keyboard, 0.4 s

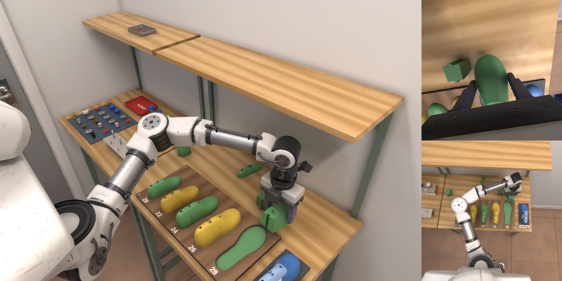R 159 701 587, 0 100 1, 70 0 -72, 67. Base. Camera 765, -3 59 81, 100 6 0

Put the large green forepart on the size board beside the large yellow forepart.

> a66 f13 s41 q1 x6
